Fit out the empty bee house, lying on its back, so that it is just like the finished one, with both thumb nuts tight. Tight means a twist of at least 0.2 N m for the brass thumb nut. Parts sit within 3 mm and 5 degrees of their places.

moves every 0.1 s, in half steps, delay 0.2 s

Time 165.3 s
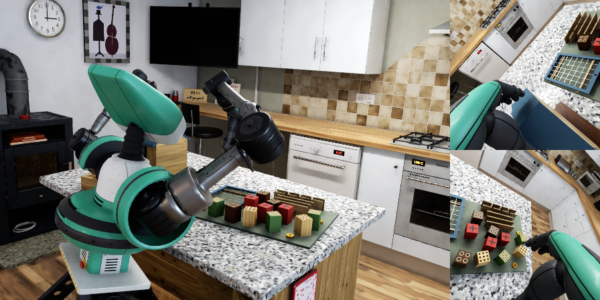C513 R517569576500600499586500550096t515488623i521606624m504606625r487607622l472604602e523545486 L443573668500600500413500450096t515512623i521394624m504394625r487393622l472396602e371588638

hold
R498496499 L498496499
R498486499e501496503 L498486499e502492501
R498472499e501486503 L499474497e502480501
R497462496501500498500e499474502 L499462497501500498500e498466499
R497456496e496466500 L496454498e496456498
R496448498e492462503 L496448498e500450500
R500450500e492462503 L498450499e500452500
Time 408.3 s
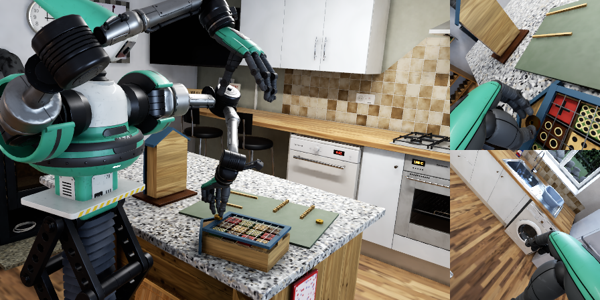C513 R513519473499600500589500455096t515488623i521606624m504606625r487607622l472604602e438500424 L501621563500600500561500421015t515467624i524438625m507436626r490460566l478461559e500539616

L501500503499398502500
L502500501500398500500
L500500500500398500500
L500502500500414500500
L499510502500462500500
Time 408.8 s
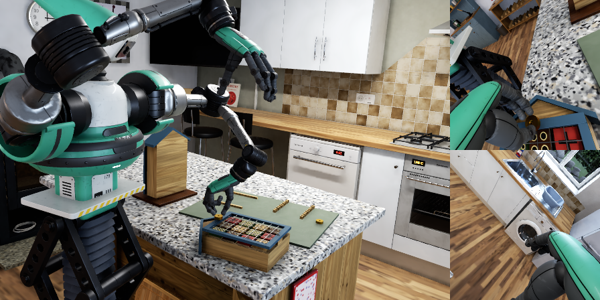C513 R513519473499600500589500455096t515488623i521606624m504606625r487607622l472604602e438500424 L501622564500600500600500504014t515468624i524439625m507438625r490460566l478461559e488540627

L499514502500516500500
L500510500500568500500m500500501e551496465
L502508501500600500500e566496448
L502508501500614500500t499500500e567494441
L502508501500616500500t498500500m500497502
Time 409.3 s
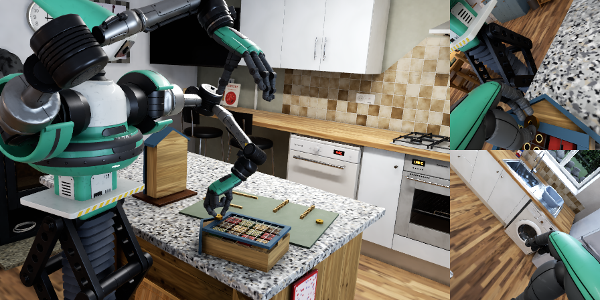C513 R513518473500600500589500455096t515488623i521606624m504606625r487607622l472604602e438500424 L501622564499600500600501501014t516468624i524439625m506440624r490460566l478461559e492540624

L502508501501618498500m500497503
L500508500501618498500t497501500m500496503
L502508501500616500500e528496465
L502504501500606500500t497501501m500494504
L503496499501580498500
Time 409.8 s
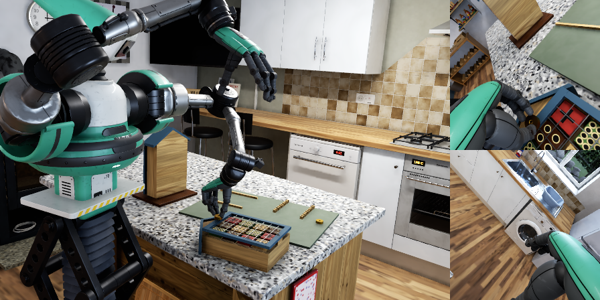C513 R513519473500600500589500455096t515488623i521606624m504606625r487607622l472604602e438500424 L501623563500600499552500415012t515467624i524438625m506442623r490460566l478461559e502539613

L502492501501548498500m501493504
L502494501502522501500t501500499m501493503
L499498502502508501500t502499499
L500498500m500502499
Lt501500500m500504498
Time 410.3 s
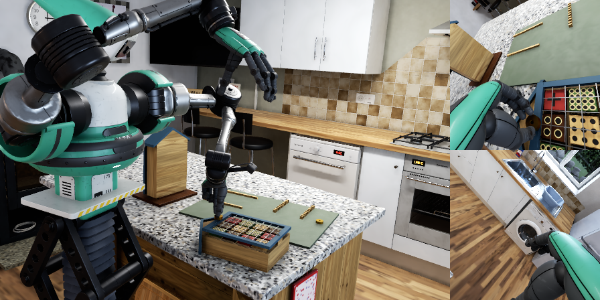C513 R513519473499600500589500455096t515488623i521606624m504606625r487607622l472604602e438500424 L501621564499600500505500400017t514468624i524439625m507435628r490460566l478461559e503538612

hold
hold
L500500500500490500500m500501499
L500500500501476498500
L500502500501450498500
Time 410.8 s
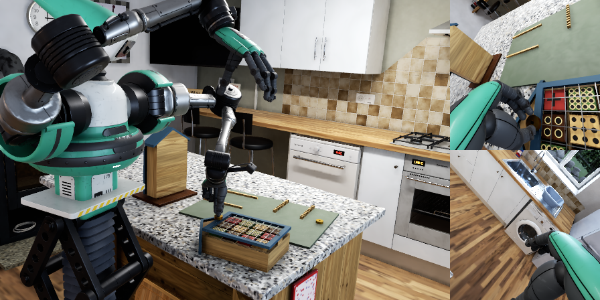C513 R513519473499600500589500455096t515488623i521606624m504606625r487607622l472604602e438500424 L501621564499600500506500400015t515468624i524439625m507438626r490460566l478461559e503538612

L503500499500424500500
L502500501499408502500e487498518
L500500500497404501500
L500500500498404499500
L499500502500406500500
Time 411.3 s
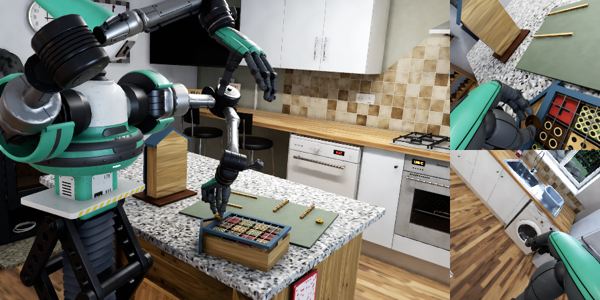C513 R513519473499600500589500455096t515488623i521606624m504606625r487607622l472604602e438500424 L501622564500600500562500421014t515468624i524439625m507439625r490460566l478461559e500539615

L499500502500406500500
L499498502500406500500
L499498502499406502500
L499500502497406501500
L500506500498440499500
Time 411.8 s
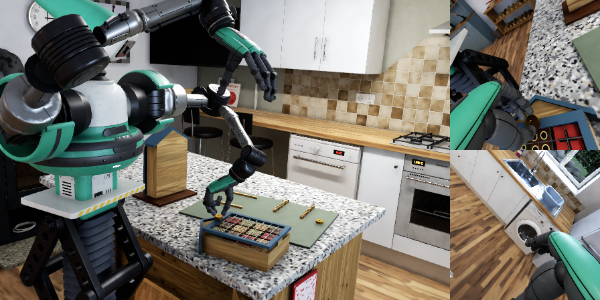C513 R513519473499600500589500455096t515488623i521606624m504606625r487607622l472604602e438500424 L501621564500600501600500497014t515468624i524439625m507439625r490460566l478461559e489540626

L500514500500490500500
L500514500500546500500
L503510499501588498500e563496453
L503508499501610498500m500498502e567494444
L502508501500616500500m500497503e561496443
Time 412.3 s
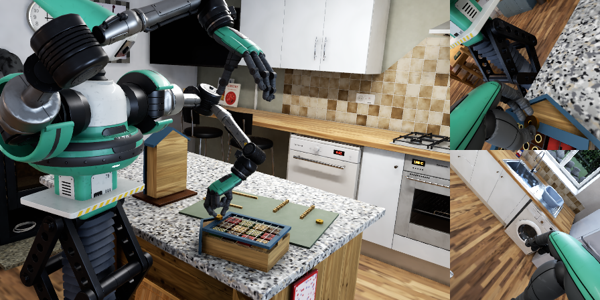C513 R513518473500600500589500455096t515488623i521606624m504606625r487607622l472604602e438500424 L501623564500600500599500511014t516468624i524439625m506441623r490460566l478461559e490540625

L501508503502616501500t498500500m500496503e552496448
L502508501503616499500m500495504
L502508501501616498500t497500500m500494504
L502508501500616500500
L504502502502594501500t498500501m501492505
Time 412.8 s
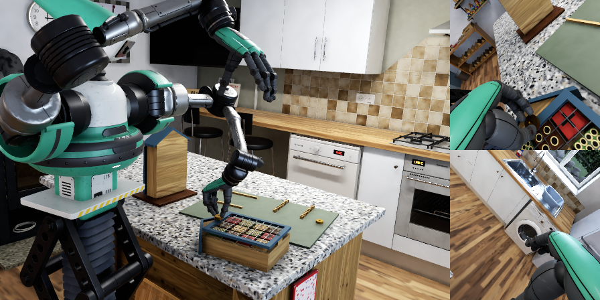C513 R513519473500600500589500455096t515488623i521606624m504606625r487607622l472604602e438500424 L501623563500600500561499421013t516468624i524438625m506442623r490460566l478461559e502539614

L504494500503562499500i499501501
L502492501501504498500t500500501m501491505e503492495
L502496501500444500500t501500499m501492503
L502500501500410500500i500500499m500498500
L500500500500400500500m500504497
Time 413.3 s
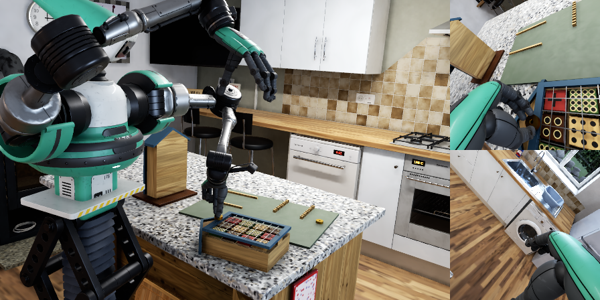C513 R513518473499600500589500455096t515488623i521606624m504606625r487607622l472604602e438500424 L501622563500600499521499402016t513468625i523439626m507435628r490460566l478461559e503538612

L500498500500398500500t501500500m500505497
L499498502499398502500m500504498
L499500502499398502500
L499500502500398500500
L501500503500398500500
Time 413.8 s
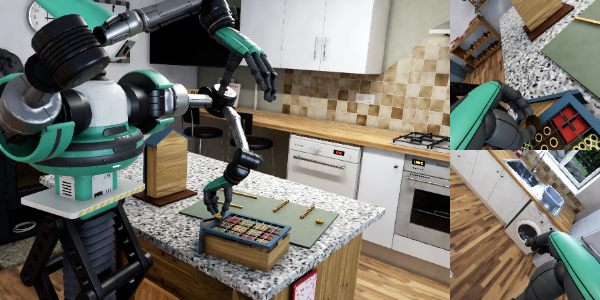C513 R513519473499600500589500455096t515488623i521606624m504606625r487607622l472604602e438500424 L501622563500600500591500458014t515468624i523439625m507438625r490460566l478461559e495540621

L501500503498400499500
L500506500498436499500
L498512499498488499500
L500512500500544500500
L503510499500588500500e562498455
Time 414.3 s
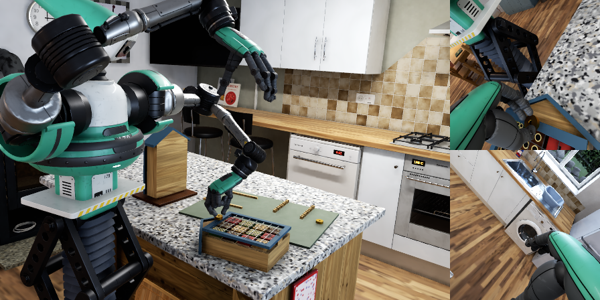C513 R513518473499600500589500455096t515488623i521606624m504606625r487607622l472604602e438500424 L501622564500600500595500531014t515468624i523439625m507439625r490460566l478461559e484540629

L503508499500610500500m500498502e571492441
L502508501501616498500m500496503
L502508501503618499500t497501500
L502508501503618499500
L502508501501616498500m500495504
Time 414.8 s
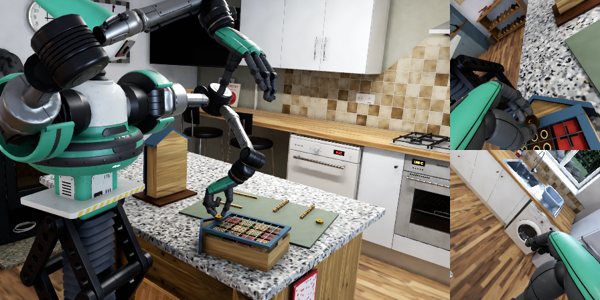C513 R513519473499600500589500455096t515488623i521606624m504606625r487607622l472604602e438500424 L501623564500600499588499452012t517467624i523439625m506441623r490460566l478461559e499539617

L502508501500616500500t497502501i501500501m500494504e523494471
L503502499502594501500
L503494499503562499500m501492505
L502494501503504499500t501500500m501492504
L501496503500444500500i500501499m501493503
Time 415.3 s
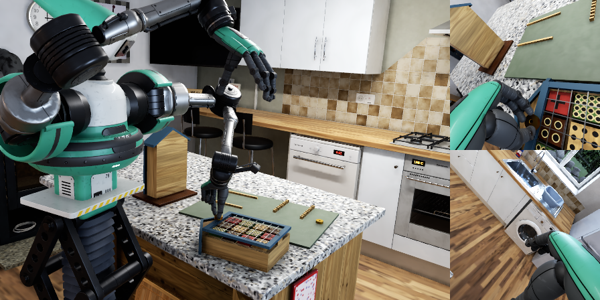C513 R513518473500600500589500455096t515488623i521606624m504606625r487607622l472604602e438500424 L501622563500600499515499401014t513469625i524438626m506441625r490460566l478461559e503538611

L501500503500408500500t501499499
L502500501500400500500m500503498
L500498500500398500500m500505497
L500498500500398500500
L499500502499398502500
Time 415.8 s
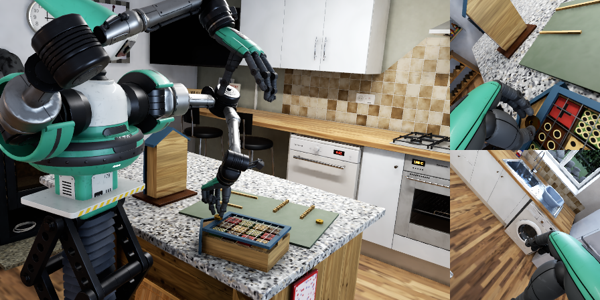C513 R513519473499600500589500455096t515488623i521606624m504606625r487607622l472604602e438500424 L501622564500600500569500427016t514468624i524439625m507436627r490460566l478461559e499539616

L499500502497398501500
L499500502498398499500
L499500502500400500500
L499504502500438500500
L500512500498490499500
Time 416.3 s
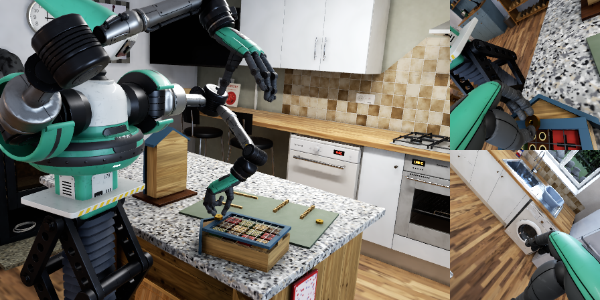C513 R513519473499600500589500455096t515488623i521606624m504606625r487607622l472604602e438500424 L501622564500600500599500513014t514468624i524439625m507438625r490460566l478461559e486540628

L499514497498544499500
L503510499500586500500e562498455
L503508499503610499500e571494441
L503508499501616498500t499500501m500496503e566492439
L502508501500616500500e551498445
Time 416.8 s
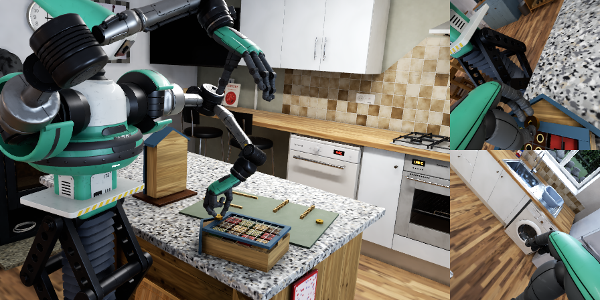C513 R513519473500600500589500455096t515488623i521606624m504606625r487607622l472604602e438500424 L501623564500600499600500491012t516468624i524439625m506441623r490460566l478461559e493540622

L501508503503616499500i499500500m500495504e543496452
L502508501503616499500m500494504
L502508501503616499500t498502500m500493504
L502502501502594501500
L502494501500564500500m500492504
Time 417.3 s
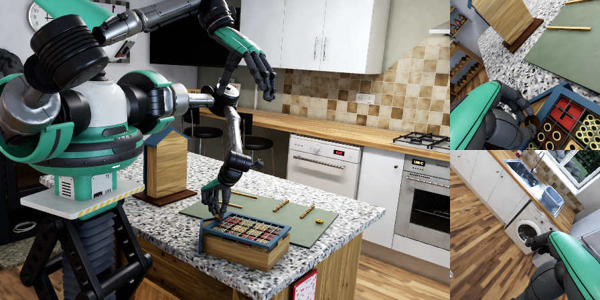C513 R513519473500600500589500455096t515488623i521606624m504606625r487607622l472604602e438500424 L501623563500600500544499410012t516467624i523439625m506442624r490460566l478461559e503538612

L502494501500534500500m501491504
L502496501t500499500
Lm500501500
Lt501499500m500505498
hold
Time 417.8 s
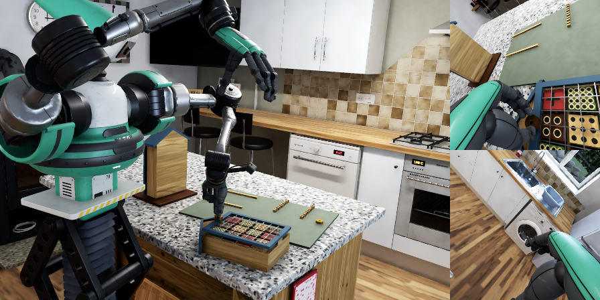C513 R513519473499600500589500455096t515488623i521606624m504606625r487607622l472604602e438500424 L501622564500600499505499400017t514468624i523439625m507433628r490460566l478461559e503538612

Lm500503498
hold
hold
L502500501
hold
L500500500
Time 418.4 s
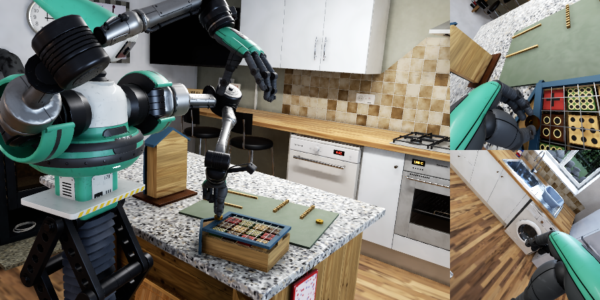C513 R513519473499600500589500455096t515488623i521606624m504606625r487607622l472604602e438500424 L501622563500600499505499400014t515468624i523439625m506439625r490460566l478461559e503538612

hold
L497500501500496500500
L498500499502484501500
L500500500502464501500
L500500500500436500500
L500500500500416500500e491496513
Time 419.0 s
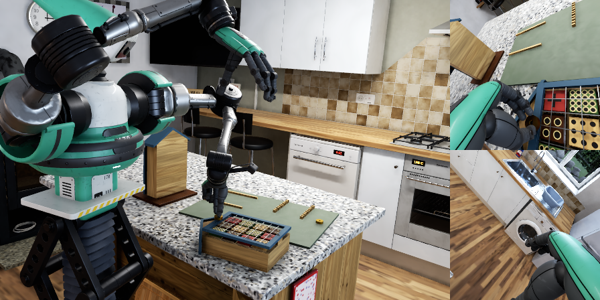C513 R513519473499600500589500455096t515488623i521606624m504606625r487607622l472604602e438500424 L501622563500600500518500402014t515468624i523439625m506439625r490460566l478461559e503538611

L500498500500406500500
L502498501500404500500
L499502502500404500500
L499500502498406499500
L499500502498406499500
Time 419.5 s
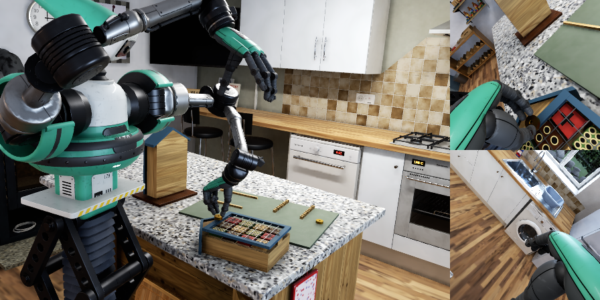C513 R513519473499600500589500455096t515488623i521606624m504606625r487607622l472604602e438500424 L501622564500600501585501447014t515468624i523439625m506439625r490460566l478461559e498539617

L500498500498406499500
L500500500500406500500
L499502502500420500500
L499510502499466502500
L500514500498518499500
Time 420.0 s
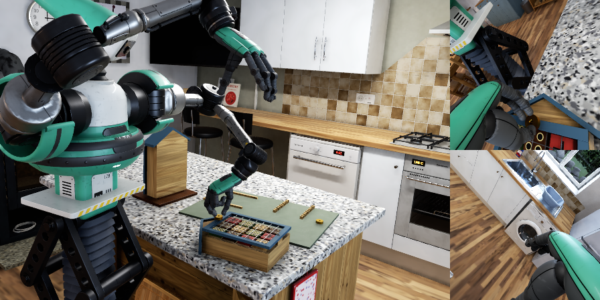C513 R513519473499600500589500455096t515488623i521606624m504606625r487607622l472604602e438500424 L501622564500600501596500528014t515468624i523439625m506439625r490460566l478461559e485540629

L501512498498568499500m500499501
L503510499500600500500e569494445
L503508499502614501500m500496503
L502508501501616498500t497500500
L502508501501616498500m501495504
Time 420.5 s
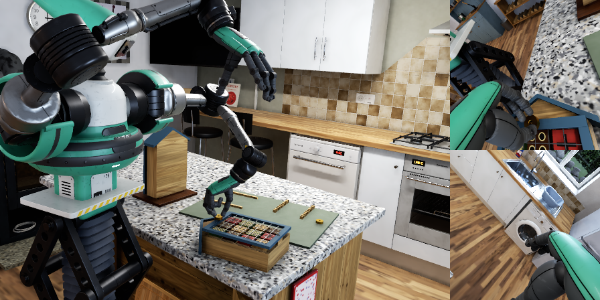C513 R513519473500600500589500455096t515488623i521606624m504606625r487607622l472604602e438500424 L501623563500600500596500471012t517467624i523438625m506441623r490460566l478461559e495539621

L502508501502618501500t497501500e539496457
L502508501502618501500t497501500i501500500m501494504e532492462
L502506501503608499500m501493504
L502498501501578498500i500501500m501491505
L504492502
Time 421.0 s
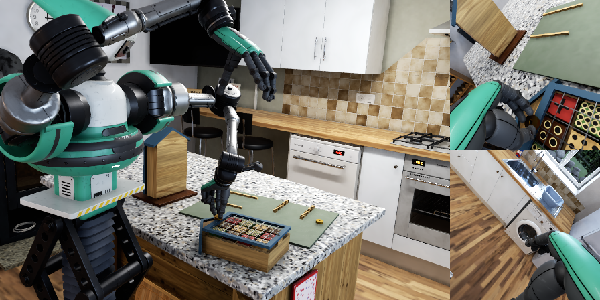C513 R513519473500600500589500455096t515488623i521606624m504606625r487607622l472604602e438500424 L501623563500600500526500403013t514468624i524438625m506442623r490460566l478461559e503538611

L504496502502472501500t501500500m500491504
L502500501502424501500m500494502
L500500500500402500500i500499500m500502498
L500498500500398500500m500505497
L500498500500398500500m500505497e473498533
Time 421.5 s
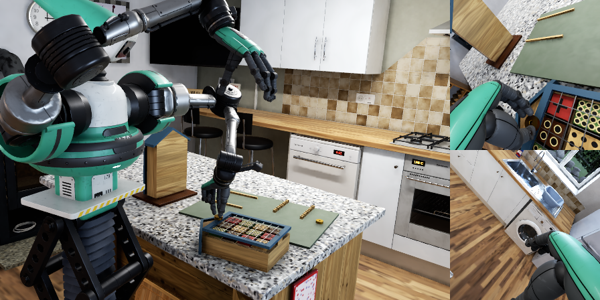C513 R513519473499600500589500455096t515488623i521606624m504606625r487607622l472604602e438500424 L501622564500600500553500416017t514468624i524439625m507433628r490460566l478461559e502539613

L500498500500398500500
L501500503500398500500
L501500503498398499500
L499500502498398499500
L499502502500414500500
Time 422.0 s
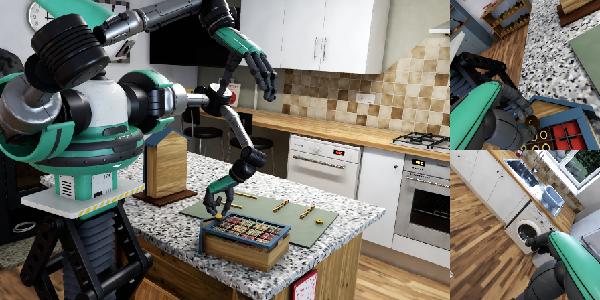C513 R513519473499600500589500455096t515488623i521606624m504606625r487607622l472604602e438500424 L501622564500600501600500494015t515468624i524438625m507438625r490460566l478461559e491540624

L499510502500462500500
L500514500498516499500
L501510498500568500500
L503508499500602500500m500498502e569494445
L503508499500614500500m500497503e567494439
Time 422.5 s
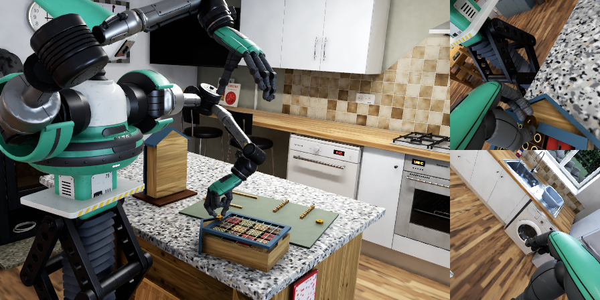C513 R513518473500600500589500455096t515488623i521606624m504606625r487607622l472604602e438500424 L501623564500600500599500511014t516468624i524438625m506441623r490460566l478461559e488540626

L502508501501616498500m500496504e557494443
L499508502503618499500i500501500m500495504e548498448
L501506503503618499500i500502500m500493505e539498452
L502508501502616501500t499499500
L502506501502606501500m501491506
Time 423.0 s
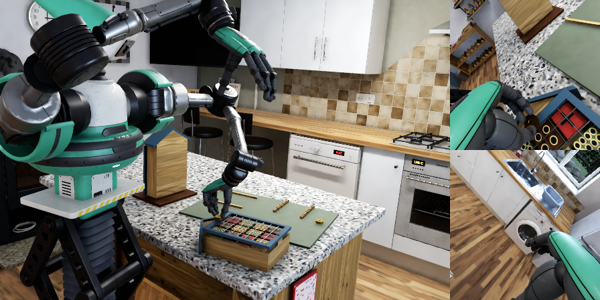C513 R513518473500600500589500455096t515488623i521606624m504606625r487607622l472604602e438500424 L501623563500600500561500420013t515468624i524438626m506443623r490460566l478461559e502539614

L502498501500580500500m501490506
L502492501500536500500t499499500m501489506
L501496503503472499500m501489504e502494501
L501500503503424499500m501491502
L502500501500404500500t501500500i500499500m500501498
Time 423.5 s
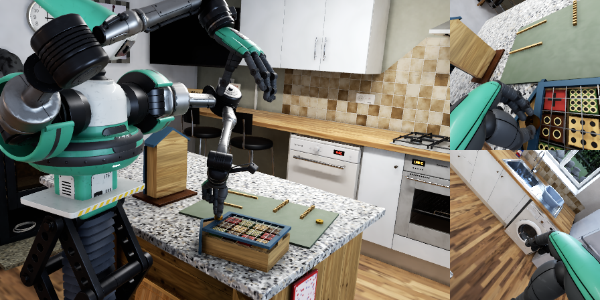C513 R513519473499600500589500455096t515488623i521606624m504606625r487607622l472604602e438500424 L501622564500600500521500402016t514467624i524439626m507434629r490460566l478461559e503538612

L502498501500398500500m499506497
L500498500500398500500m499506497
L500500500500398500500
L499500502498398499500m500502499
L501500503498398499500
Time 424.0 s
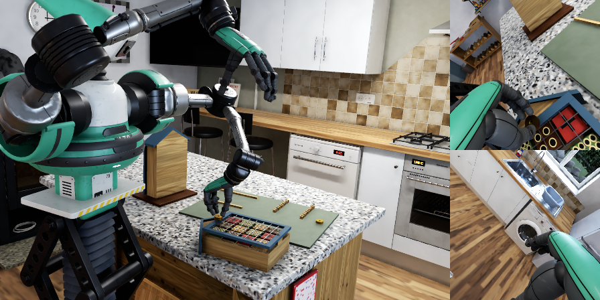C513 R513519473499600500589500455096t515488623i521606624m504606625r487607622l472604602e438500424 L501622564500600501591500457014t515467624i524438626m506438625r490460566l478461559e497540619

L501500503500398500500
L499502502499414502500
L498508499498462499500
L498514499498516499500
L501512498500568500500m500499501e553496464
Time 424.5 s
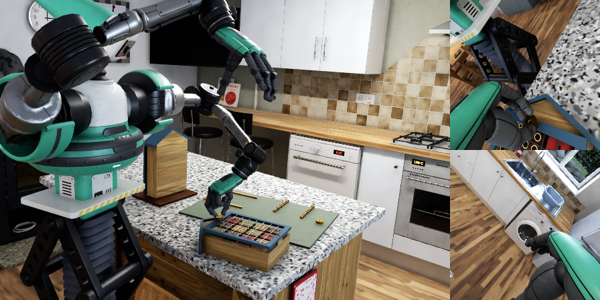C513 R513518473499600500589500455096t515488623i521606624m504606625r487607622l472604602e438500424 L501623564500600501595500531013t515467624i524438626m506440624r490460566l478461559e484540629

L503508499500602500500t499500500e569492445
L503508499500614500500m501496503
L502508501503616499500m501495504
L501508503503618499500t498501500i500501500m501494504
L501508503500618500500t497501500
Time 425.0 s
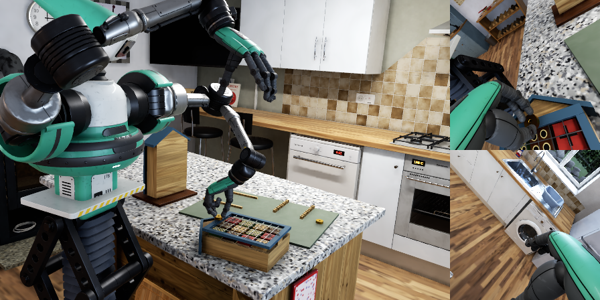C513 R513519473499600500589500455096t515488623i521606624m504606625r487607622l472604602e438500424 L501623563500600500588500452013t516467624i524438626m506442623r490460566l478461559e498539618

L502508501500616500500i500502500m501493505e528494465
L502506501503606499500m501492505e521492475
L502498501503580499500i499502499m501490505
L502494501502548501500
L502494501502524501500t501500500m500490504
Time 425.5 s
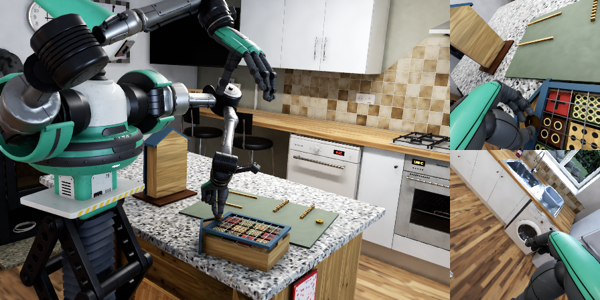C513 R513518473500600500589500455096t515488623i521606624m504606625r487607622l472604602e438500424 L501623563500600500514500401013t514468624i524439626m506441625r490460566l478461559e503538611

Li500499500
Lm499503499
Lm500506497
L500500500501496498500
L500500500499482497500m500503498
